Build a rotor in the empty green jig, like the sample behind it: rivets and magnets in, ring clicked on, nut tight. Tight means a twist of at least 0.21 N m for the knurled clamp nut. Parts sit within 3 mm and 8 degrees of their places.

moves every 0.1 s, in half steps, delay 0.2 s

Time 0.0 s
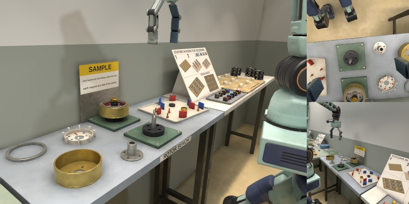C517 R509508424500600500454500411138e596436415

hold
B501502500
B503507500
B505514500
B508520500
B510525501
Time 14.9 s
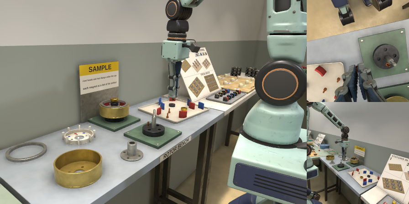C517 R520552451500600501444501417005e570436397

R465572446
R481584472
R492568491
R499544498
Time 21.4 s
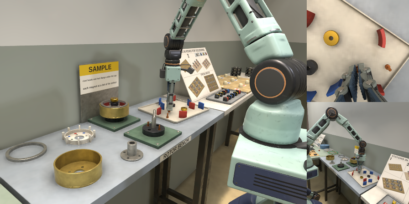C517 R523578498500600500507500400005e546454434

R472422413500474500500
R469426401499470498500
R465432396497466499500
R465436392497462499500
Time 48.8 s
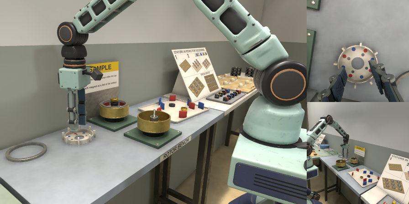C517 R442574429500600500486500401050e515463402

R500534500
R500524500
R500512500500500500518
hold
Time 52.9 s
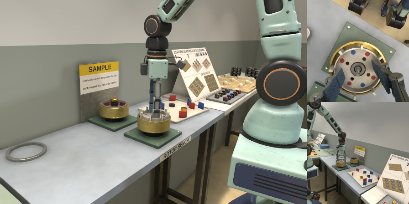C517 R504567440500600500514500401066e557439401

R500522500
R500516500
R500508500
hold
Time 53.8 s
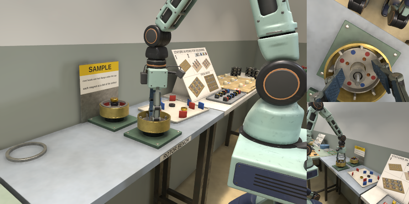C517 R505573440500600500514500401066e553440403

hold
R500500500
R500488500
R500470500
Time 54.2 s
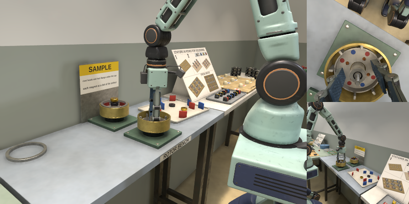C517 R504573440500600500514500401058e553440403

R500440500
R503420505500502500460
R514424522500504500500
R530446542500506500500
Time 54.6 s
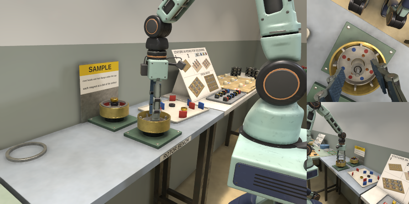C517 R505564440500600500514500401058e558438401

R547474568499508498500
R560498588499510498500
R565520599500512500500
R566534598500514500500
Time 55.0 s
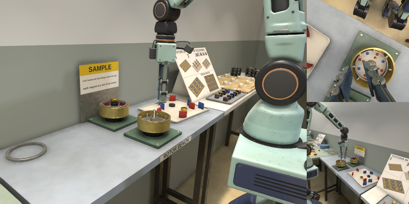C517 R513554451500600500509500400020e565437398

R565542596502512499500
R563546593502512499500
R557546580502510499500
R549546568502508499500
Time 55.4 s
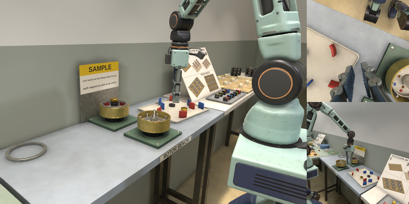C517 R528562472500600499500499400018e561439408

R527540542
R512530518
R502514503503500501500
R500506500
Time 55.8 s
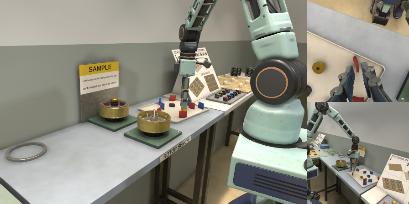C517 R536571484500600499495499400018e556444420

hold
hold
R499510498e488504500
R502522499
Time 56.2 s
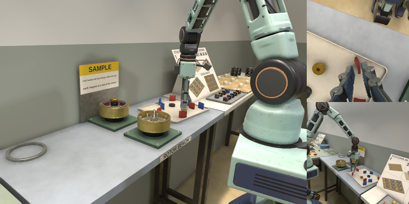C517 R536572484500600500495500400018e555444421

R500522500
R500514500
R499508498
hold
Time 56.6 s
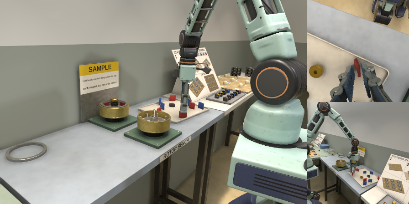C517 R537576484500600500495500400018e553446422

hold
R501500502500500500483
hold
hold
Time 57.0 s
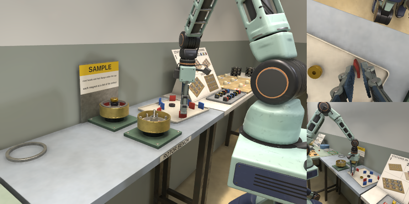C517 R536577484500600500495500400018e553446423

hold
hold
hold
hold
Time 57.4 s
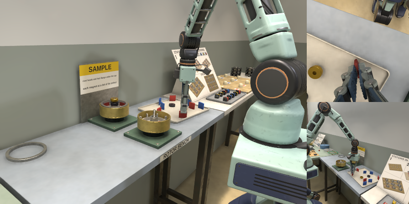C517 R537577484500600500495500400007e552446423

hold
R499486498
R493468493500504500500
R480450473500510500500
R464438449500514500500
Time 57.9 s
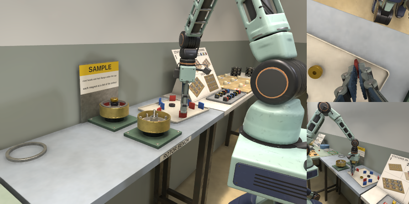C517 R536576484500600500495500400007e553446422

R451436425500520500500
R441442410499526498500
R437450407497530499500
R432456403497532499500
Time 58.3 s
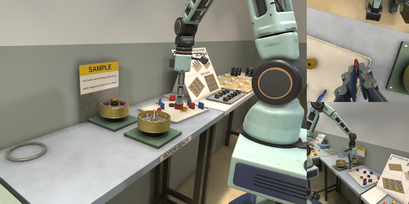C517 R529563474499600501484501401007e558440410

R431458402498532501500
R433462401498532501500
R433472401498530501500
R436486406497526499500
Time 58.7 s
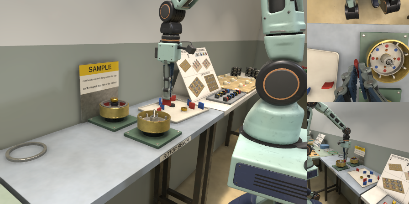C517 R514553454500600501462501408007e565437399

R447508422497520499500
R461530444498514501500
R478538469
R492534491498504501500
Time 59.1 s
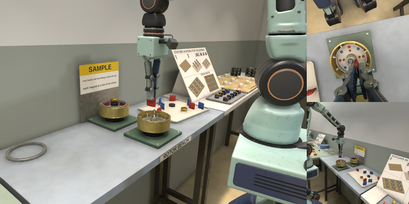C517 R501550434501600501445501417007e566436395

R500520500
hold
hold
hold
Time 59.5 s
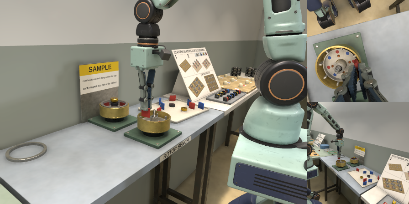C517 R497557430500600500441500419007e561437395

R500506500
R500514500
R500520500
R500522500
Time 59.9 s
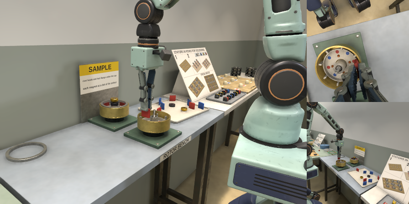C517 R497557430500600500441500419007e561437396

R500524500
R499524498
R499520498
R500514500
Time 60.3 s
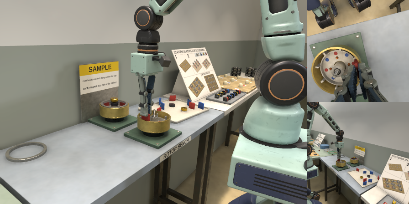C517 R497562430500600500441500419007e558438396

hold
R500502500
hold
hold
